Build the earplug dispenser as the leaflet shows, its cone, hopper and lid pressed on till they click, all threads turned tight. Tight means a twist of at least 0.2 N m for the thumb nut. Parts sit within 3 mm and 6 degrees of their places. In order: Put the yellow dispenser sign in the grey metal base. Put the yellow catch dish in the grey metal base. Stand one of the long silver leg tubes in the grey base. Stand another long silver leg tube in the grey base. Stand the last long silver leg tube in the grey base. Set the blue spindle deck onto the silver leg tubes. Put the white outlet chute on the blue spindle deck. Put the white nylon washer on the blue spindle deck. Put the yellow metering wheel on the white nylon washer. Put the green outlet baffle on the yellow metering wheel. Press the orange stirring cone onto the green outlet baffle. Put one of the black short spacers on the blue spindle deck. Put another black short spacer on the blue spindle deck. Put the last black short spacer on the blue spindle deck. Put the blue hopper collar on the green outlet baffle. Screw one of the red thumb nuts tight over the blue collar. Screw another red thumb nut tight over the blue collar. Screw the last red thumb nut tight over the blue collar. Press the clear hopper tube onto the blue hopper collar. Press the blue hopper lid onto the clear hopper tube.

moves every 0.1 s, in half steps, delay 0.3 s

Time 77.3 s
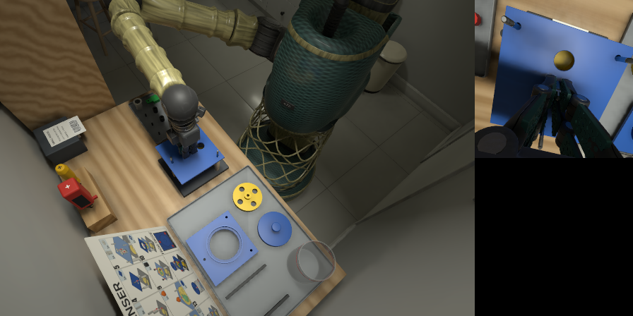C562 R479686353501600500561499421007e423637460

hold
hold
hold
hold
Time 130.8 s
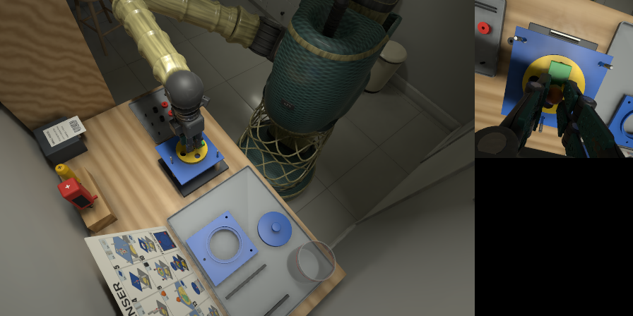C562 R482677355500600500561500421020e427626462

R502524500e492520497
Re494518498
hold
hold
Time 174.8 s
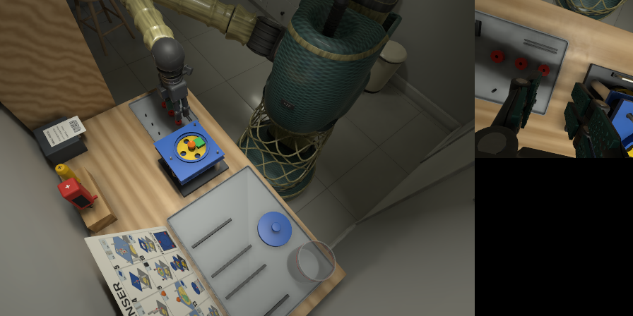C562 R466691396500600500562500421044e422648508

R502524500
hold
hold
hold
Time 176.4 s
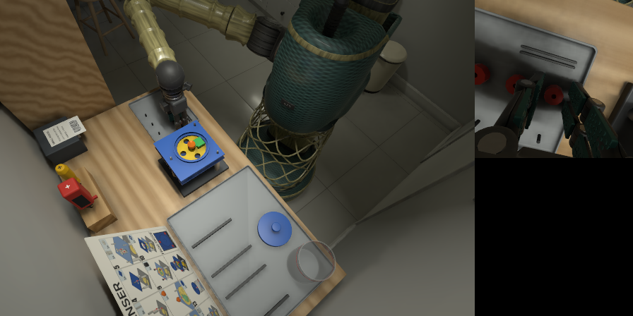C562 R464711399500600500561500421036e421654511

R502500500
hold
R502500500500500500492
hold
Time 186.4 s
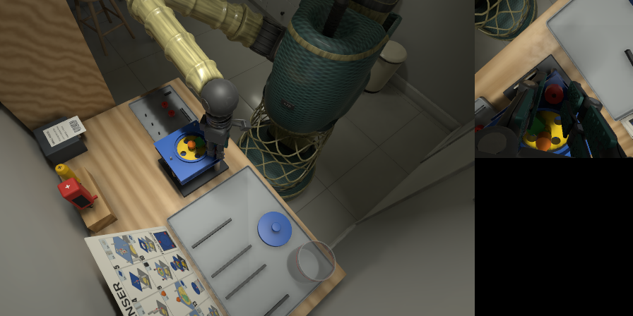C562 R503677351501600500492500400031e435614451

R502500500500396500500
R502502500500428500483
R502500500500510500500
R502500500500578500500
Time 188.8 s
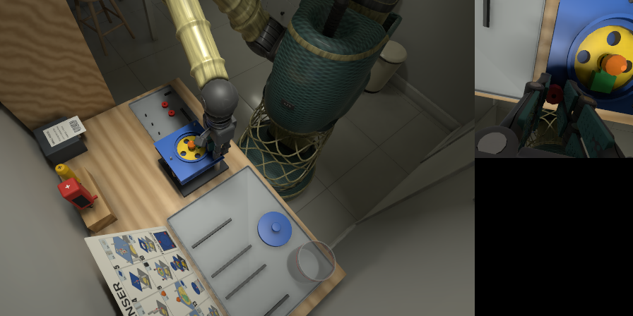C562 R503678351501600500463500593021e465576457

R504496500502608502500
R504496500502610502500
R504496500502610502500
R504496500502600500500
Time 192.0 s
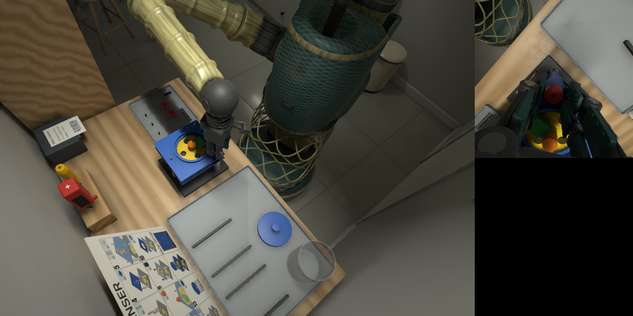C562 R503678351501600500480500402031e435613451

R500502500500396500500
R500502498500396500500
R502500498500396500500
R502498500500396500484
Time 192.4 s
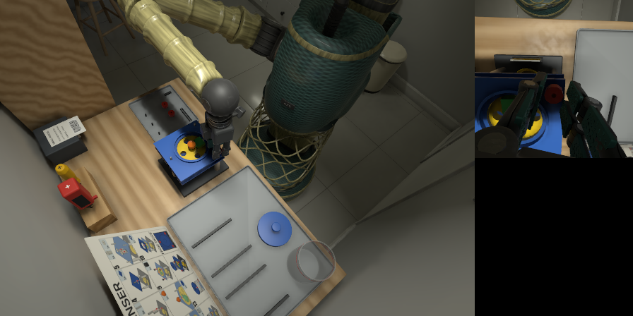C562 R503677351500600500556500417031e431622448

R500500500502452500500
R500500500502536500500
R502500500500588500500e509474509
R502500500500604500500
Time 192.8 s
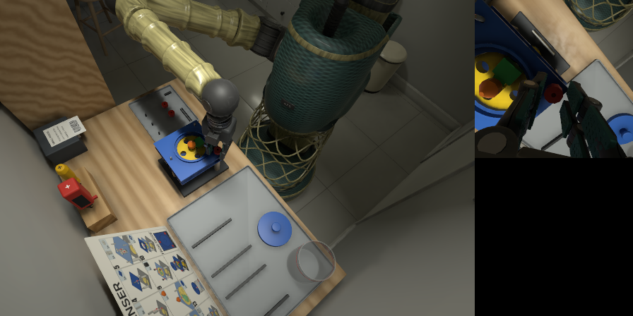C562 R503677351500600500597500476023e429628446

R502500500500606500493
R502500500500606502500
R502500500500604502500
R502500500502604500500e516466507
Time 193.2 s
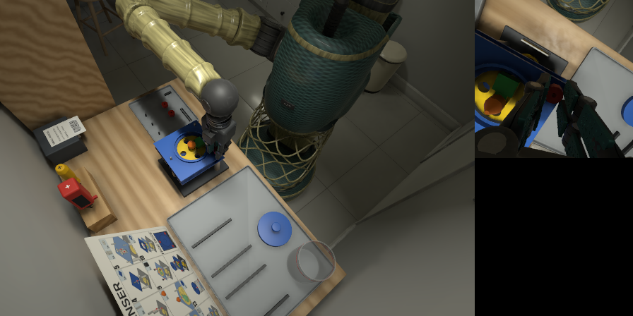C562 R503677351501600500564500423021e432621449

R502500500502604500504
R502500500500606500500
R502500500502608502500
R502500500502610502500
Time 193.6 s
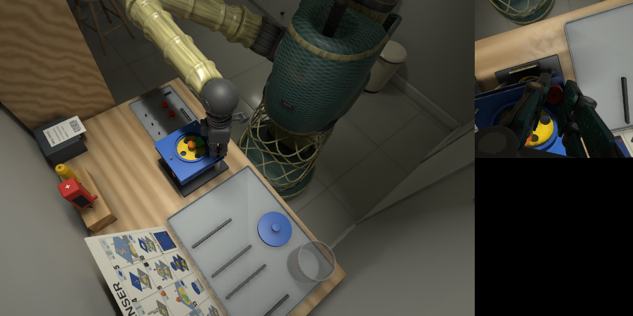C562 R503678351501600500489500401021e435612451

R502500500500610500500
R502500500500608500500
R502500500502608502500
R502500500502610502500e538452507
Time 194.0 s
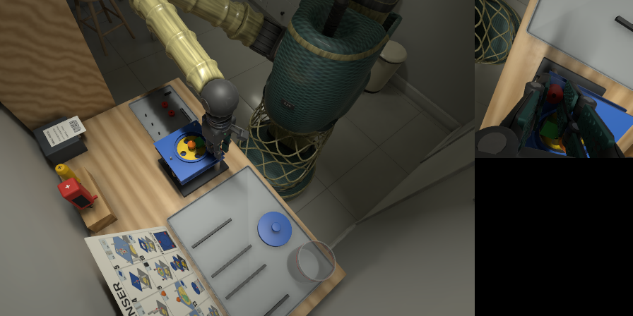C562 R503678351500600500420500440021e441602454

R502500500500610500500
R502498500500610500500
R502498500502610502500
R502498500502608502500
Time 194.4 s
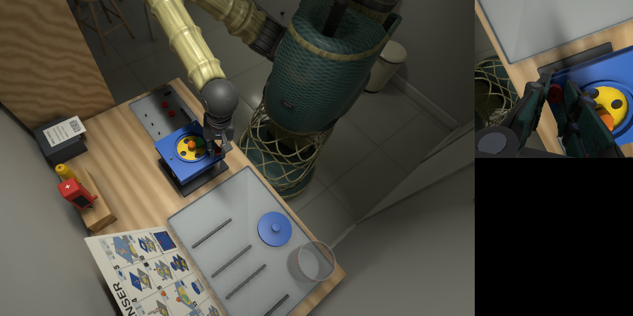C562 R503678351500600500402500519021e449592456

R504498500502608502500
R504498500502610502500
R504498500502610502500
R504498500502608502500
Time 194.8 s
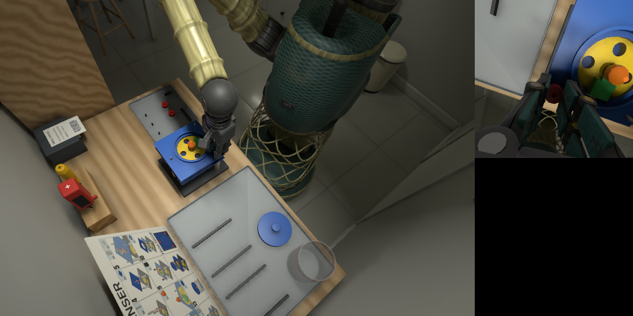C562 R503678351501600500448500586021e461579457

R504498500502608502500
R504498500502610502500
R504498500502582502510
R504498500502498500500
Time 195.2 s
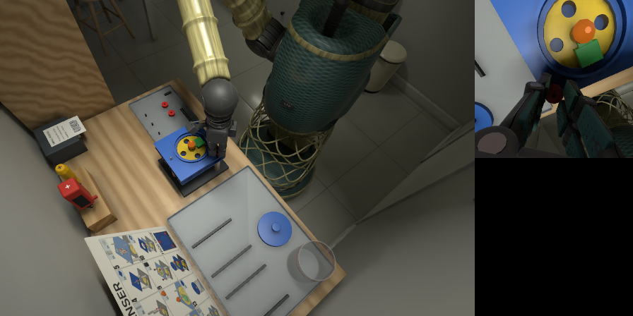C562 R503678351501600500529500596021e478567457

R500498500500422500500
R494502500500394500500
R500502500500390500500
R504500498500390500500
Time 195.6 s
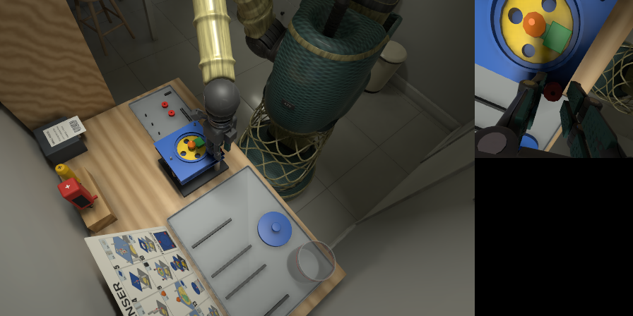C562 R503677351500600500553500585031e480566457

R500500498500392500500
R498500500500392498500
R500500500500390498500
R502500500500390498500
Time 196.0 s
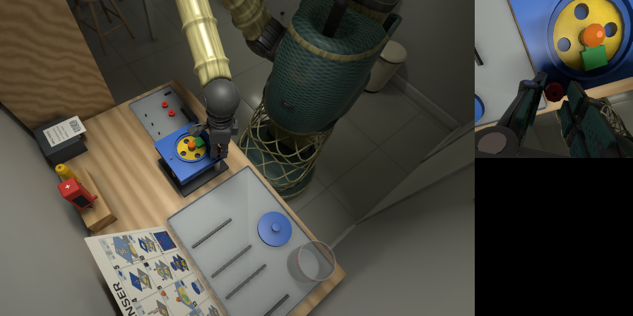C562 R503677351500600500473500596031e462578456

R502500500500392500500
R500502500500392500500
R500500500500392498500
R500500500500390498500
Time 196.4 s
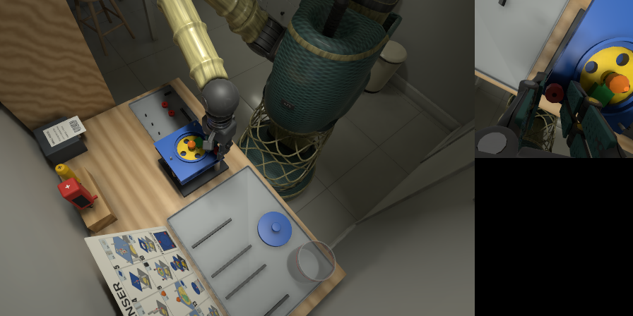C562 R503677351500600500410500545031e450591455

R500500500500390500500
R502502500500392500500
R502500498500392498500
R500500500500390498500
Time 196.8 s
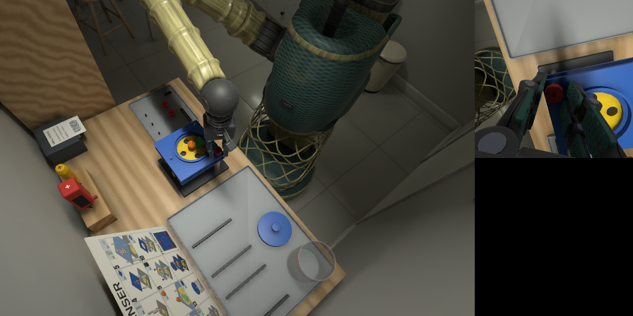C562 R503677351500600500407500464031e442602453

R500500500500392500500
R502500500500394500500e477546486
R502502498500396500500
R500502500500396500500
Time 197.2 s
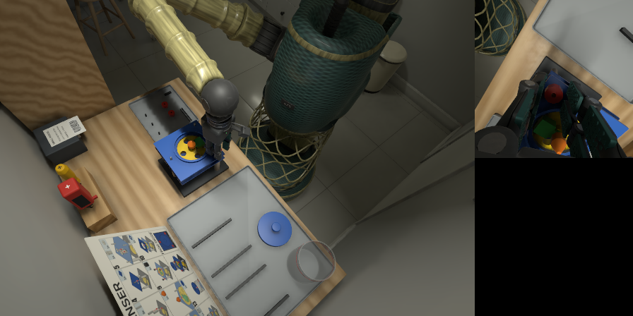C562 R503677351500600500464500407031e436612451

R500500500500396500500
R502500500500396500500
R502500500500396500500
R500500500500396500500e487540485
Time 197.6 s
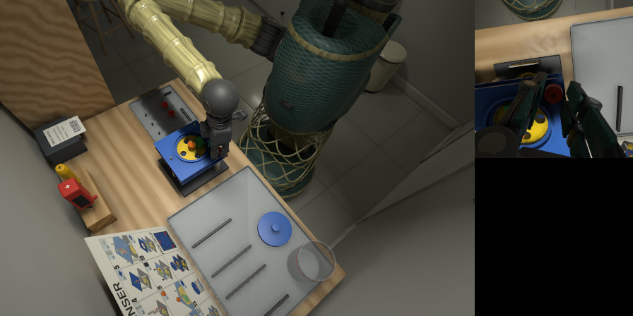C562 R503677351500600500542500409031e432621449

R500500500502398500500
R500502500502432500500
R502500498500474500500
hold
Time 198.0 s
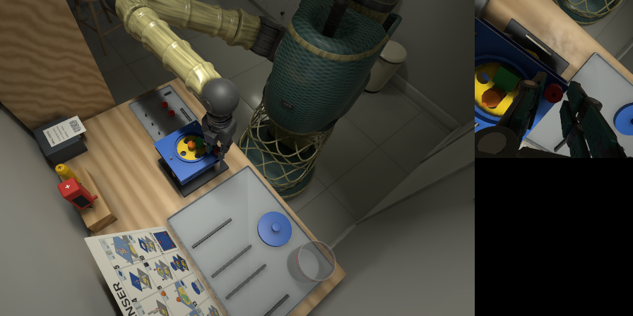C562 R503677351500600500594500466031e429629446

hold
hold
hold
R500500500500544500484
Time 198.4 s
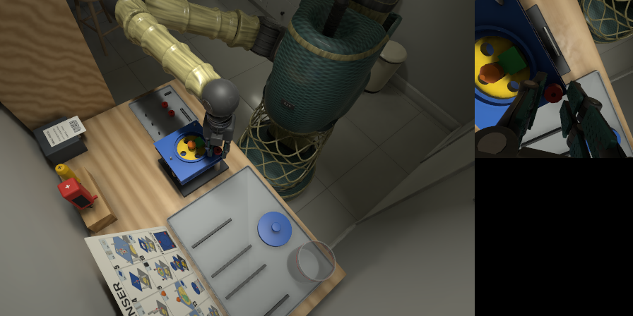C562 R503677351500600500599500487031e429630446

R500500500500588500500
R502498500500604500500
R502498500500604500500e511468511
R502498500500604500500
R502498500500604502492
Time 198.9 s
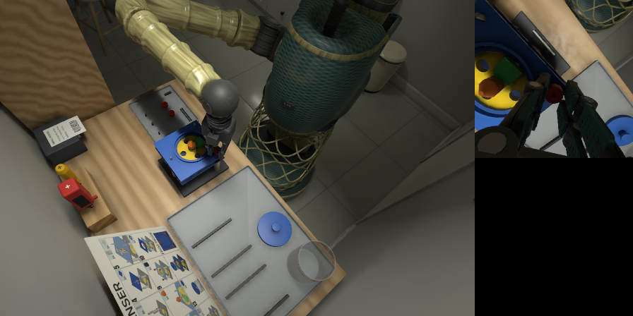C562 R503678351500600500585500447022e430624447

R502498500500604502500
R502498500500604500500
R502498500500604500500
R502498500500604500500e519464509
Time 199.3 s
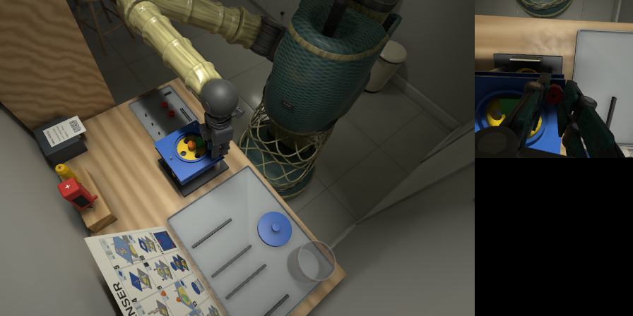C562 R503678351500600500521500402021e434616450

R502498500502606500500
R502496500502608500500
R502496500500608502500
R502496500500608502500
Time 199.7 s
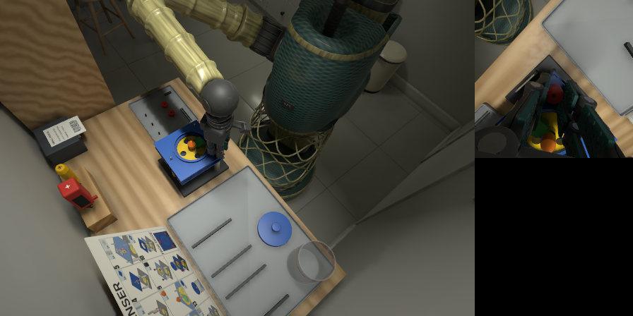C562 R503678351500600500445500416021e438608452

R502496500500610502500
R502496500500610502500
R502496500502608502500
R502496500502608500500e544450505
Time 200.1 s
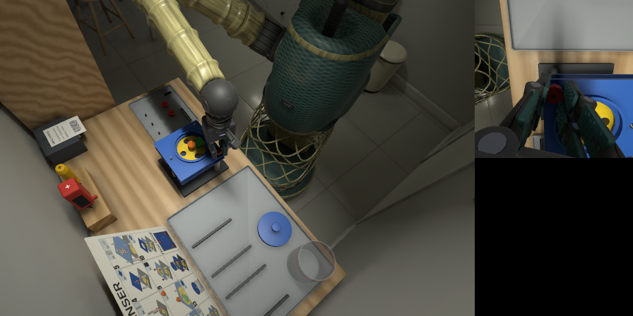C562 R503678351501600500401501484021e445597455

R502496500502610502500
R502496500502610502500
R504496500502610502500
R504496500502610502500
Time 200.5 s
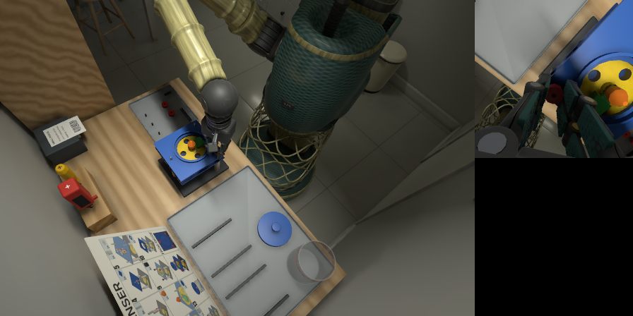C562 R503678351501600500422501562021e455586456

R504496500502608502500
R504496500502608502500
R504496500502608500500
R504496500502610500500
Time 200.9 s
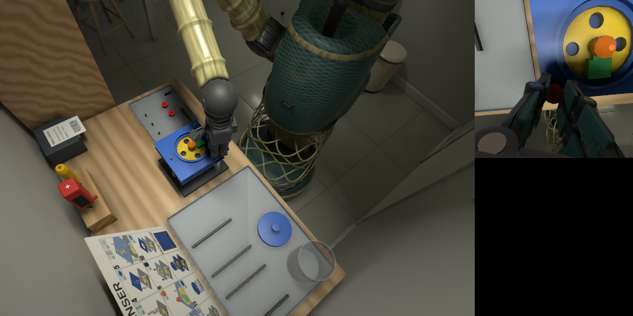C562 R503678351501600500494500600021e469573457

R504496500502610502500
R504496500502608502500
R504496500502558502510
R504496500500472502500
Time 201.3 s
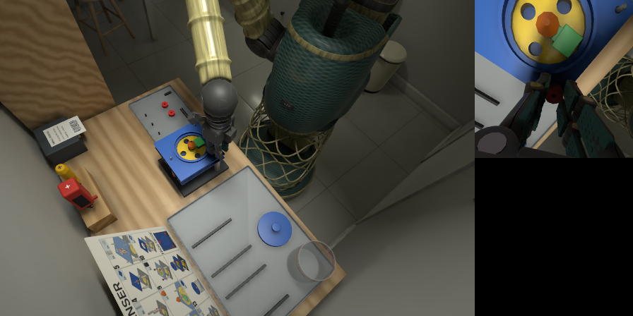C562 R502678351501600500570499571021e488561455

R500498500500410500500
R496502502500392498500
R500502500500390500500
R502500498500390500500
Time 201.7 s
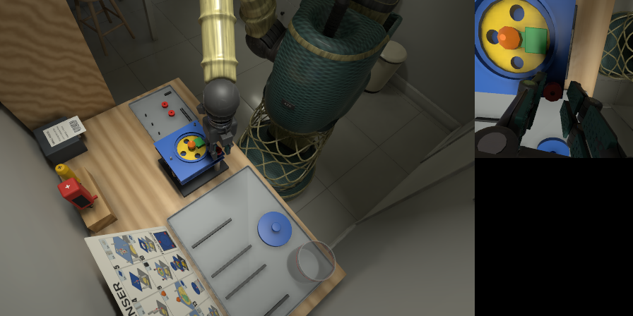C562 R503677351500600500580500560031e487562456

R502500500500390500500
R498502500500392498500
R500500500500392498500
R502500500500392500500
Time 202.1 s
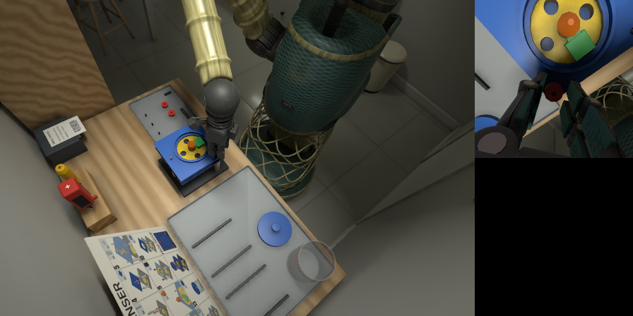C562 R503677351500600500508500600031e468574457

R500500500500392500500
R500500500500390498500
R500500500500390498500
R500500500500392500500
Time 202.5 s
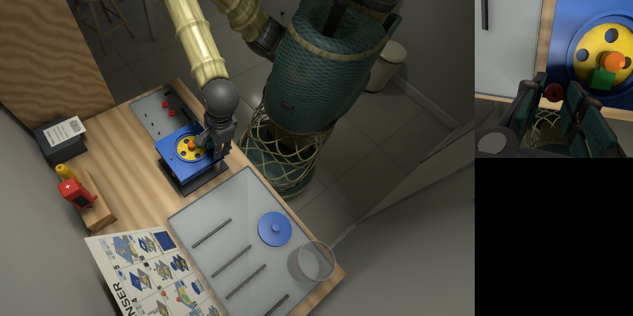C562 R503677351500600500432500573031e454586456

R502500498500392500500
R502502498500390498500
R500502500500390498500
R500500500500392498500
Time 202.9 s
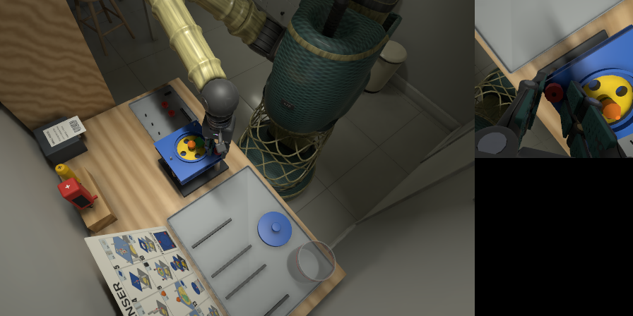C562 R503677351500600500400500499031e444598454

R500500500500392500500
R502500500500394500500e473548488
R502500500500396500500
R500500500500396498500
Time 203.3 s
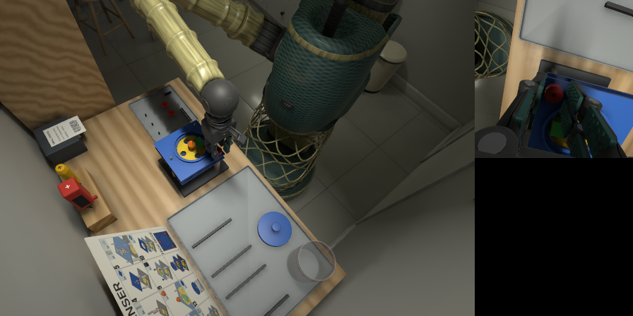C562 R503677351500600500434501425031e438608452

R500500500500396498500
R500500500500396500500
R502500498500396500500
R502500498500396500500
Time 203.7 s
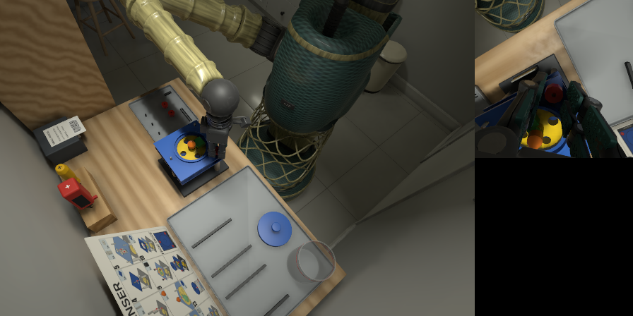C562 R503677351501600500508500400031e433618450

R500500500500416500484e487536489
R500502502500494500500
R502502500500568500500
R502500500500600502500
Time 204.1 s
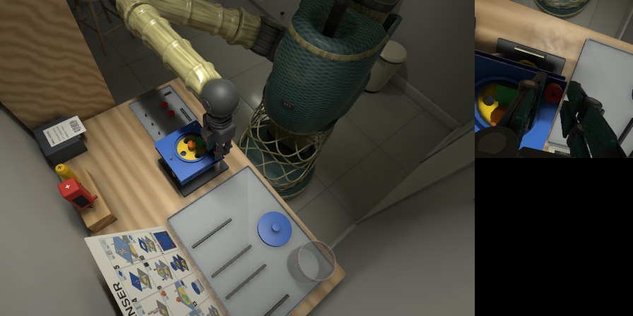C562 R503677351500600500575500434031e430625447

R502500500502606500500
R502500500502606500492
R502500500500604502500
R502500500500604502500e519462509
